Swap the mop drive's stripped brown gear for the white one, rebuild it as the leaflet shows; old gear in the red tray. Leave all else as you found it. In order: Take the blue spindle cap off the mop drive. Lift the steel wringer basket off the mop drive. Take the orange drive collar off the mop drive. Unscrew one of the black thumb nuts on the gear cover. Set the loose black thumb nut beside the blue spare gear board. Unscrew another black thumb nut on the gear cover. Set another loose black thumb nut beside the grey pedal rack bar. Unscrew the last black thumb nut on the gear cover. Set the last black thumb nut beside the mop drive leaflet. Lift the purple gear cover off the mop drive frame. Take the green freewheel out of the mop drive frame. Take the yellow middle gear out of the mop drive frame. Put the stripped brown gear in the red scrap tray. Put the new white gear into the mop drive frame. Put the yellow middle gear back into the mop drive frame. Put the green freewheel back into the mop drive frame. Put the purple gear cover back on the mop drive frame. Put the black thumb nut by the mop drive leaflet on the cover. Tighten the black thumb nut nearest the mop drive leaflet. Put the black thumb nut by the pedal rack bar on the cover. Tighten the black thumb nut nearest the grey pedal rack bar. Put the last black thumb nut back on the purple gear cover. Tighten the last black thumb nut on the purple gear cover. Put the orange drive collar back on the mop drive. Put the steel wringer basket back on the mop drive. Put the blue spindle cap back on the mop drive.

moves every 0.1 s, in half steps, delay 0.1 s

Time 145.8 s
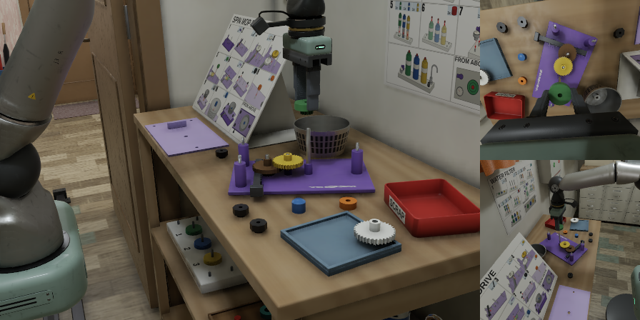C521 R524568493500600501467500594042e442499457

R429506525
R412528531
R407538534
R407540536
R407542536
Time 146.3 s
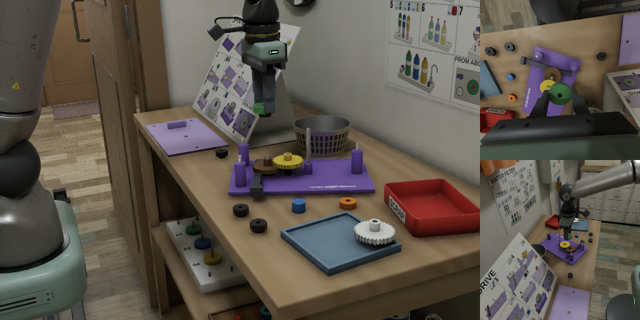C521 R503573501500600500467500594042e427491460

R407542534
R409546533
R414550532
R433560525
R454568517
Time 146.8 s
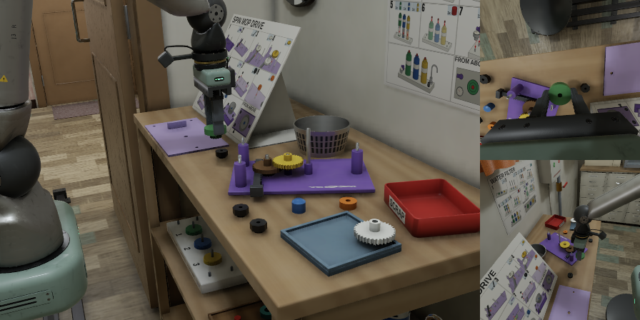C521 R478586510500600500467500594042e411487464

R476570511
R493564503
R500548500
R502528500
R500510500
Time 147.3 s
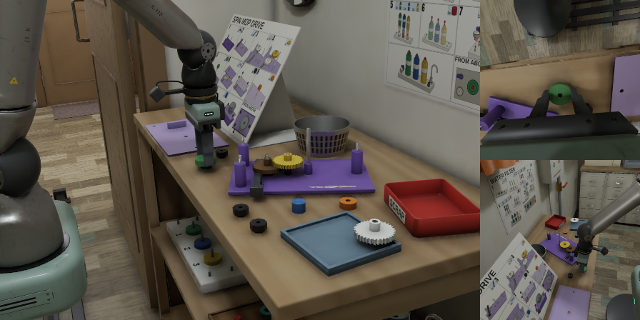C521 R473602511500600500467500594042e418488465

hold
hold
R500500500500500500518
hold
hold
hold
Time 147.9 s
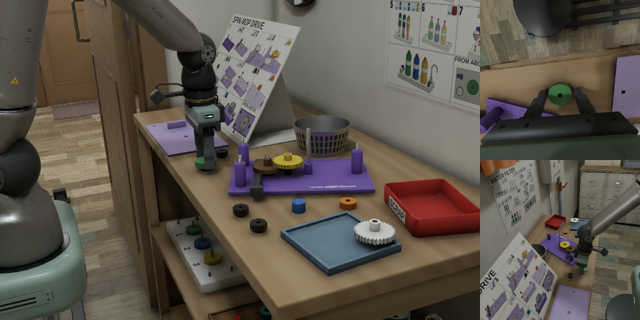C521 R473603511500600500467500594060e419489465

R500490500
R500470500
R507446497
R519430492
R536430483500500500473
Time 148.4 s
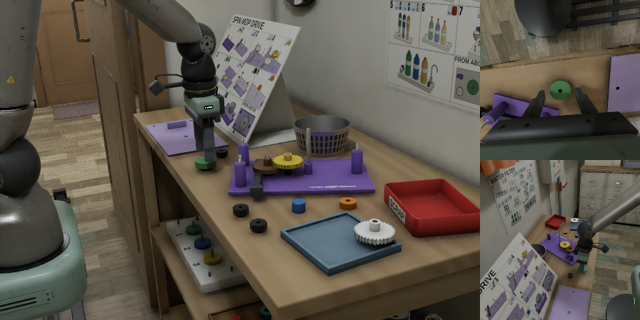C521 R474596511500600500467500594060e415488465

R556444473
R575466466
R585484464e561516480
R590494461
R590498459
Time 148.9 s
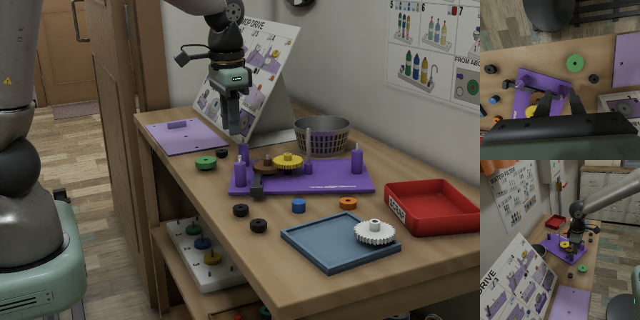C521 R491584504500600500467500594033e419489462

R586506462
R583514464
R564522472
R537528483
R515524493
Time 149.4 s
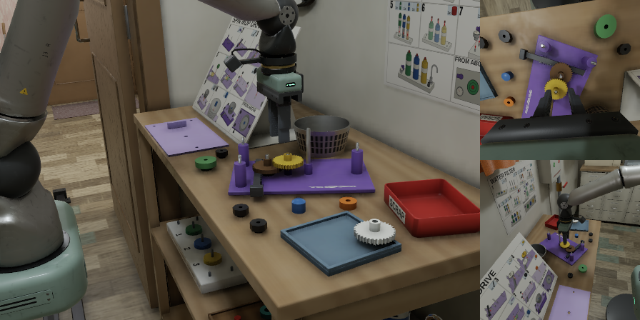C521 R513586494500600501467499594033e437496457

hold
R500502500
hold
hold
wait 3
R500514500
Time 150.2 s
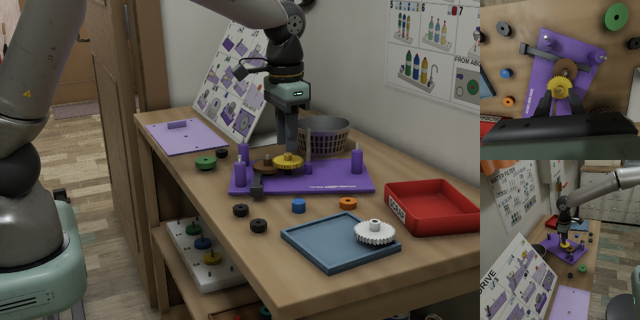C521 R515589493500600500467500594033e439497457

R502528500
R502528500
R500518500
R500510500
R500504500500500500467
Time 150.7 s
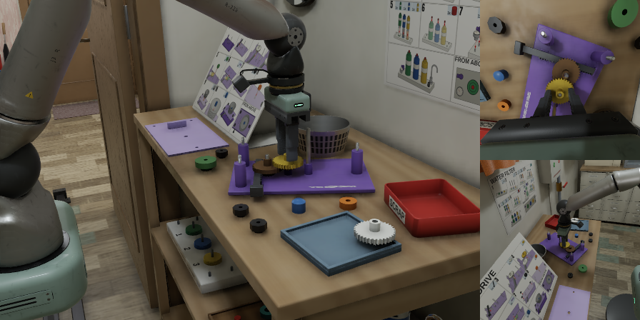C521 R515595493500600500467500594033e441498457

hold
hold
hold
R500496500
R500478500
R500454500
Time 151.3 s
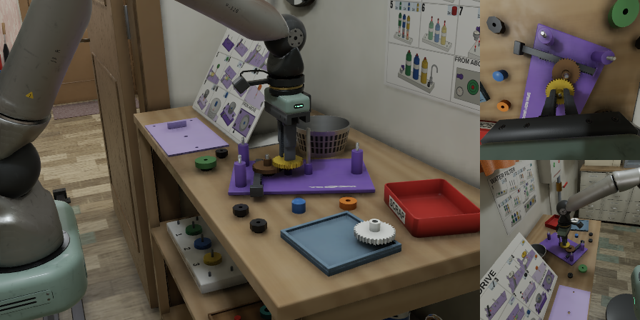C521 R515595493500600500467500594014e441498457

R500428500
R500410500
R500410500
R499424504
R495448519498488500500
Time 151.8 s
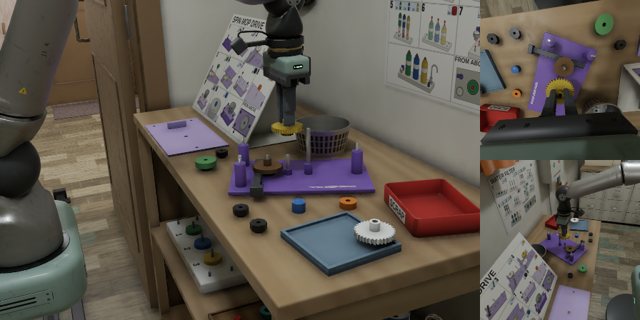C521 R515575493500600501467500594014e434495458

R489472539498474500500
R481498563500458500500e509504506
R474518580500446500500
R472532589500442500500
R472540591500442500500
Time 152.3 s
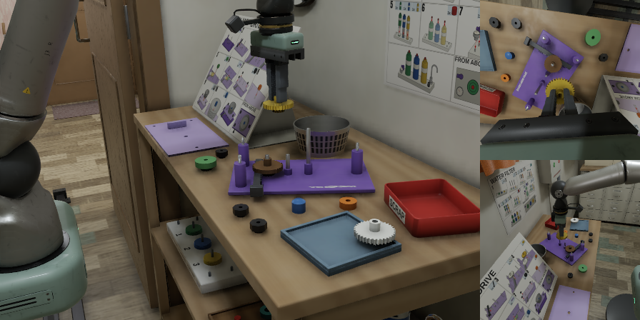C521 R511570506500600500441500580014e435495460

R474554580500446500500
R478566569502454502500
R486576545502468502500
R494584521500484500500
R498578509
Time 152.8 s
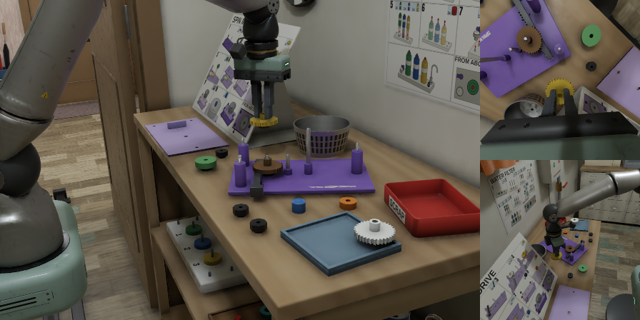C521 R505586526499600500411500546014e443500465

R498564502e524516500
R500542500
R500524500
R500510500
R500502498
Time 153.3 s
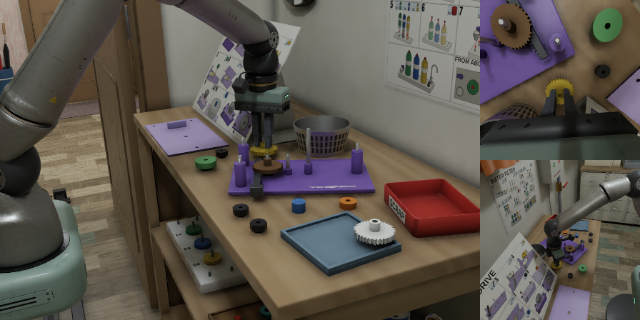C521 R505601527500600500410500544014e449504466

hold
hold
R500502500500500500518
hold
hold
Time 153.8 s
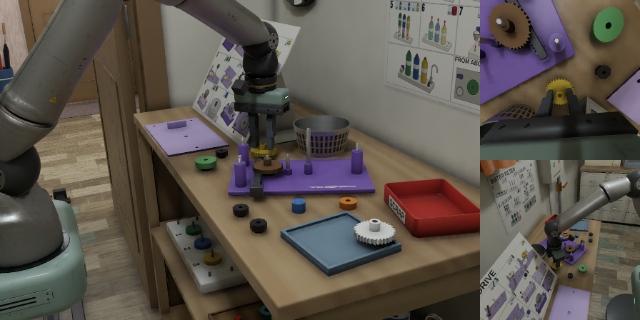C521 R505601527500600500410500544032e449504466

hold
R500486500
R500464500
R500448488502500498500
R501446471504500497500
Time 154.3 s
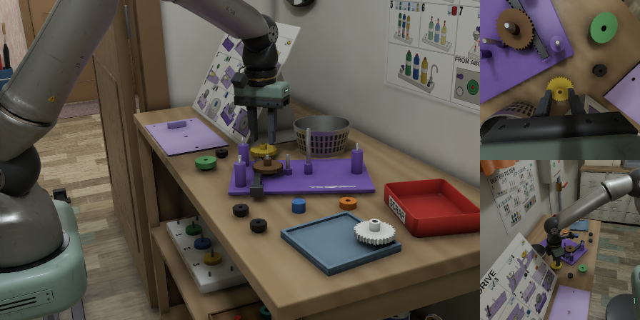C521 R504595526500600501410500544032e446501465

R502454445509500496500
R503474420513500495500
R502490404515500493500
R502500400515500493500
R502504412513500494500
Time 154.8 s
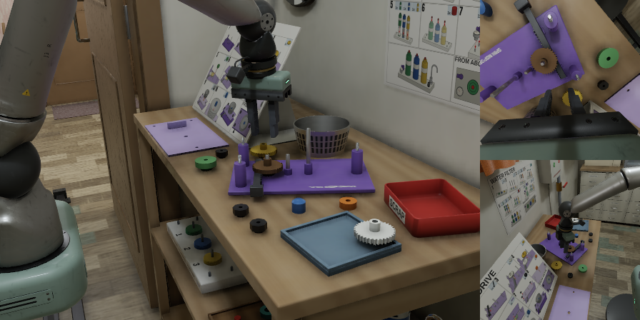C521 R505588507505599511410500544032e434495456

R504504432511500494500
R501502459
R499500484502500500500
hold
hold
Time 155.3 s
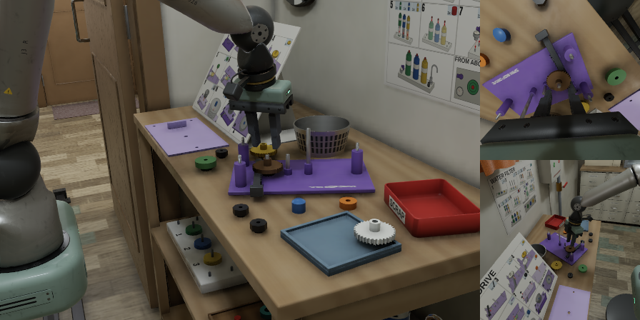C521 R505589494508598518410500544032e426492450

hold
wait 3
R502502500500520500500
R502504498500542500500
R502506500500564500500
R504508497500580500500
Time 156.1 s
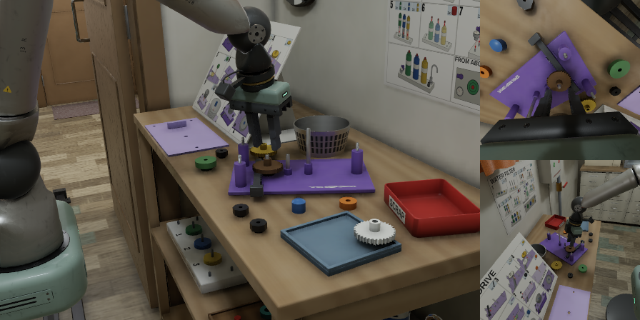C521 R506589494512598516422500562032e425491451

R502508498500576500500
R502508498500562500500e494498513
R500518498500540500500e507502505
R500530498500518500500
R500530500
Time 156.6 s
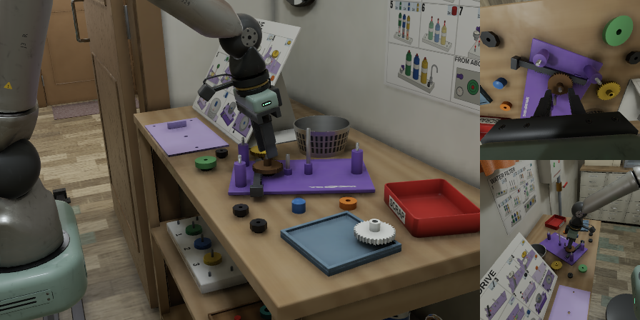C521 R506594493519598507467500594032e425490456

R500522502
R500512500500500500500
R500504500500500500468
hold
hold
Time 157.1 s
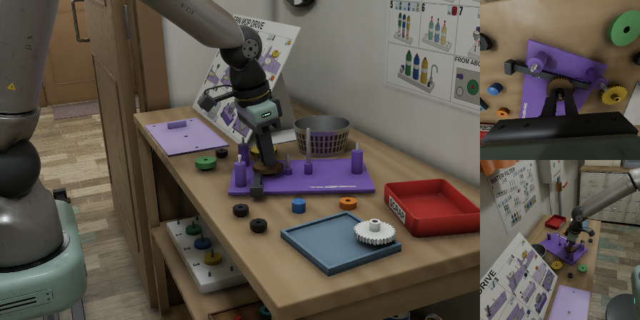C521 R506597494519598507467500594014e427491456

hold
R500496500
R500476500
R500454500
R500436498
R502428498
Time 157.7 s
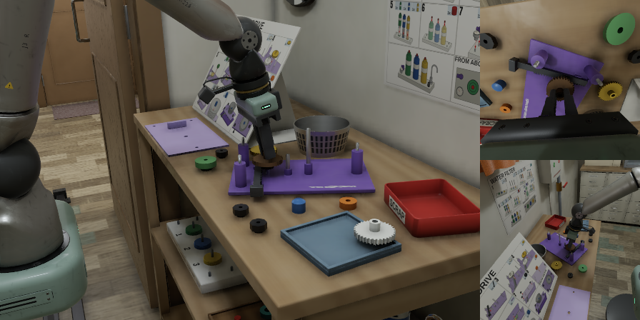C521 R506592494519598507467500594014e424490457

R512438486500504500500
R525460473500506500500
R546482451500510500500
R561496432500514500500
R567508424500514500500
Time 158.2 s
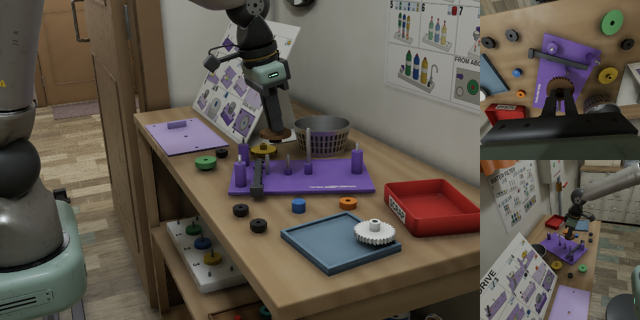C521 R512578487519598506471500596014e421489456

R570514426500514498500
R574516429500516498500e559530467
R577516433500516500500
R582516438500516500500
R585516445500516498500
